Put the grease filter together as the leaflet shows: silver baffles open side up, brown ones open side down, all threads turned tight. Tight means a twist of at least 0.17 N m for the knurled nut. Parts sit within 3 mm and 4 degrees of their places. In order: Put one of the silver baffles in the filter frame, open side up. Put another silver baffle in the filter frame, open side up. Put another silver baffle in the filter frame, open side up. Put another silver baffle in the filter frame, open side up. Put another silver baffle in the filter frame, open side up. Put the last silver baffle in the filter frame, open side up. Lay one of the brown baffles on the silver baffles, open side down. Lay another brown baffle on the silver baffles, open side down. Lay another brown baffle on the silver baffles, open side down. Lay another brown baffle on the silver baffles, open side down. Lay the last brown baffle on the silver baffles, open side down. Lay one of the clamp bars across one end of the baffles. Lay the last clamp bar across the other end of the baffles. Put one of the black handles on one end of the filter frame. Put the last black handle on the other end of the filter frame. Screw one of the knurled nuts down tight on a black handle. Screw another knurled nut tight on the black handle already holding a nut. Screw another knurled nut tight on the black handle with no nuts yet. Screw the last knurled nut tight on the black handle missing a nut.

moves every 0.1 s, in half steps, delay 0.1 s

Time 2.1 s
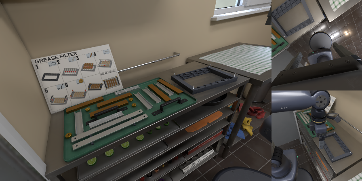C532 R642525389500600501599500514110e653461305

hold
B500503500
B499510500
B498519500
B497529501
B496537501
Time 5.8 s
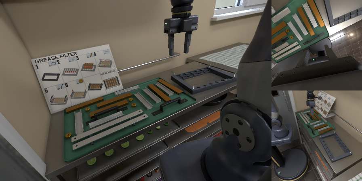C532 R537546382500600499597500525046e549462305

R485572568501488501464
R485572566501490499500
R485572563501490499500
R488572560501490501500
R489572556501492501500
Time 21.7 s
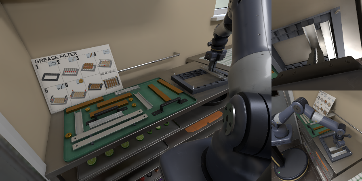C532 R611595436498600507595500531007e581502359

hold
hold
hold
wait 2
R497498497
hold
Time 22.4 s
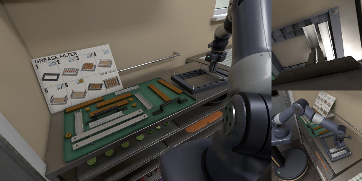C532 R612596436498600508595499531007e582504360

hold
hold
R500506497
R500514497
R500518497
R500516497
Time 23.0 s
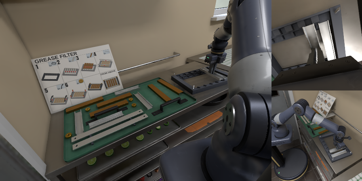C532 R611599436498600508595500531007e582505360

R498512496499500499500
R500510494
R500510497493500499500
R501512499487500496500
hold
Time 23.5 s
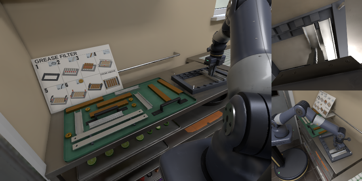C532 R611603436499600503595500531007e583507362

R499500499
hold
hold
R499498499500500500497
hold
hold
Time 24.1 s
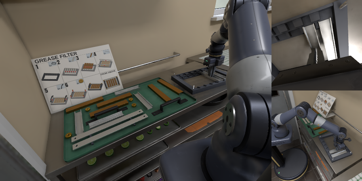C532 R611603436500600501595499531002e582510363

R500500497500500500506
hold
R500498497
hold
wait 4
R497478497
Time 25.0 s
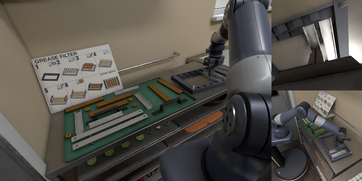C532 R611603436500600501595500531002e582510363

R491456495
R470440485
R445438476500498500500
R424454467
R411478461499498501500
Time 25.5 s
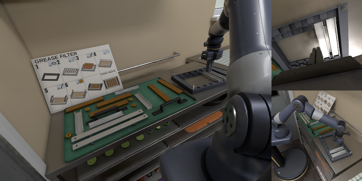C532 R603591432500600501595499532002e578500359

R405494458499496501500
R405498458500496500500
R404498459500496500500
R408498461
R407498459499496501500
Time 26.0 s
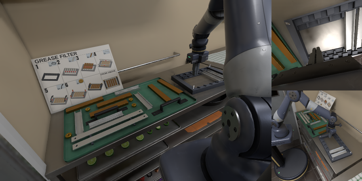C532 R576590422500600501594499535002e564487351

R407498459
R407498459500496500500
R404498459
R405498461499496501500
R407498459499496501500
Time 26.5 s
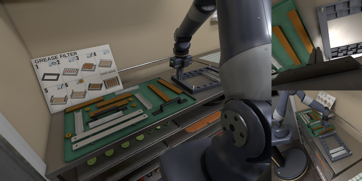C532 R550590411501600501593499538002e552479344

R405498458
R408500461501498501500
R407498459500496503500
R408498461499496501500
R405498461500496500500
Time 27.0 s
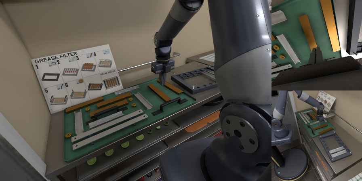C532 R524589400500600501591500541002e541476338

R408500461500496500500
R412502462499496501500
R422506466
R444514475
R461520483501498501500
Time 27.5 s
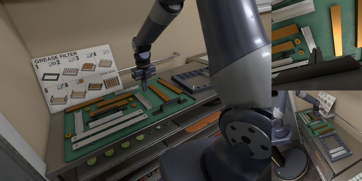C532 R500591390500600500590500543002e530475333

R481514491
R496504496
R503498500499500501500
R503498500
hold
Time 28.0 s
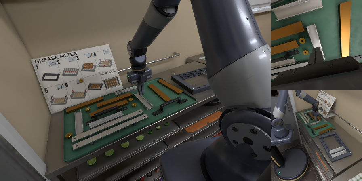C532 R496593388499600500590500544002e526477334

hold
hold
R503500500
R504500501
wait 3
R501512499
R501526499
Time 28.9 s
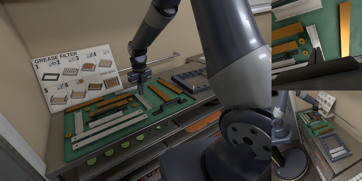C532 R496594389499600500590500544002e527477334

R501534499
R501536499
R501530499
R503524497
R501512499
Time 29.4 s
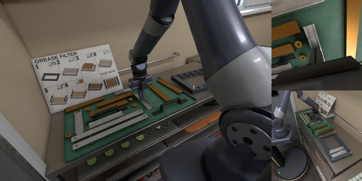C532 R496603389499600500590500544002e524481339

R501502499500500500509
hold
hold
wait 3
R506478500
R513456504
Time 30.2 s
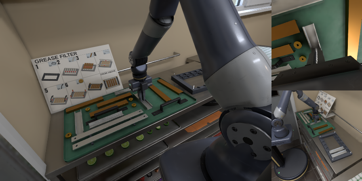C532 R496604389500600500590500544007e524481339

R536442514501502501500
R560440523
R580452531501504501500
R592470536
R596486538501504499500
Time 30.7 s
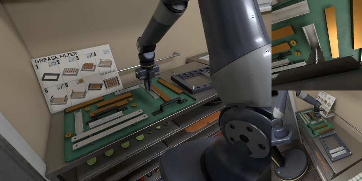C532 R508590394499600501591501542007e533475335

R599494540503504500500
R598500539503504500500
R599500540
R596498538503504500500
R598498539
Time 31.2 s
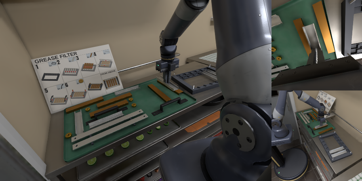C532 R535589405498600503592500539007e545476339

R595500539501504499500
R598500539503504500500
R598500539501504501500
R598498539501504501500
R596498541503504500500
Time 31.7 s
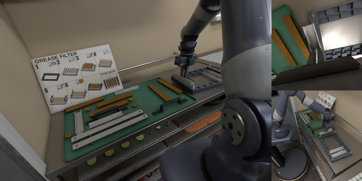C532 R565589417497600504593501536007e560482347

R598498539
R592502536501504499500
R589506537
R585512535503504500500
R577518531503504500500
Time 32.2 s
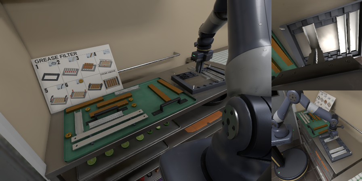C532 R588590427498600505594500533007e570489353

R554528521
R531532510
R516520504
hold
hold
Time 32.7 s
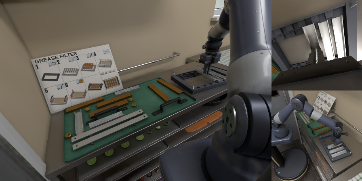C532 R601597433498600506595500531007e577499358

hold
R499498499
hold
R499498499
R497498497
hold
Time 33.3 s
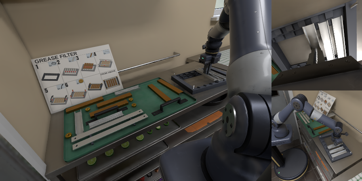C532 R601596433498600506595500531007e577498358

hold
hold
R499506499
R499514499500502500500
R500518497
R500516497
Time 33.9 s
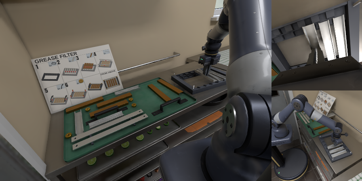C532 R601599433498600506595500531007e577499359

R501514496
R501510496
R500512497494500497500
R500512497487500496500
R499506499
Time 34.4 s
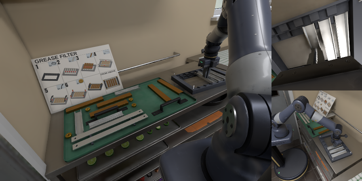C532 R601603432499600503595500531007e577501360

hold
hold
R500498497500500500497
hold
hold
R500498500500500500506
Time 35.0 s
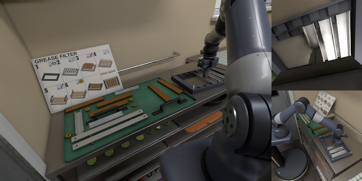C532 R601603432500600500595500531000e577504362

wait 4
R500498497
hold
hold
R497478497
R490456496500504500500
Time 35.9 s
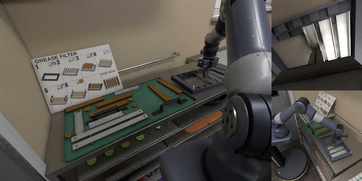C532 R601603432500600500595500531002e577504362

R467440494500512500500
R440438491500520500500
R416456487500526500500
R405480485500532500500
R396492485500536500500
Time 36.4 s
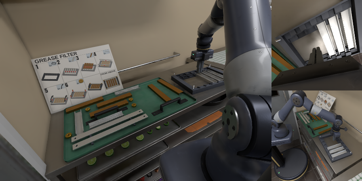C532 R586590430500600500599500514002e570494357

R396498485500536500500
R399500485500534500500
R396498485500534500500
R396498485499536501500
R399498485499536501500
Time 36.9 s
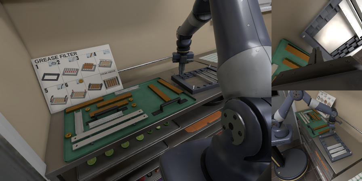C532 R557590427500600500598500480002e556488354

R398498484500534500500
R398498484500534500500
R400500486501536501500
R398498487501536501500
R399498485499534501500
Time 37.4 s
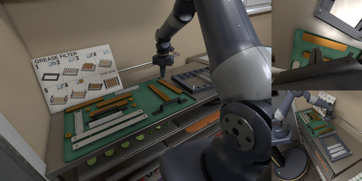C532 R528590423500600500585500448002e542487352

R399498485499534501500
R400500486501536501500
R400498486501536501500
R399498485500534500500
R400498486500534500500
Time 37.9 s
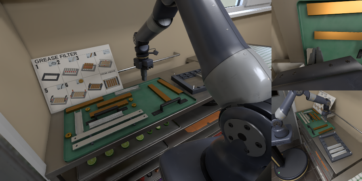C532 R500589419500600500564500423002e529489350

R403502486501534501500
R415506489501530501500
R435514491501522501500
R460518493501514501500
R480512495
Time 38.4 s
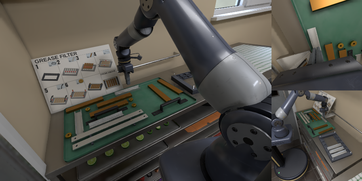C532 R476593416500600501540501408002e515496351

R496504499499502501500
hold
hold
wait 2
R504496498
R506496497
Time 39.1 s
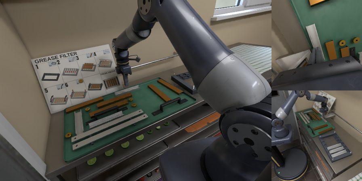C532 R475593416499600500539500408002e515497351

hold
hold
hold
R501512499
R501526499
R501534499
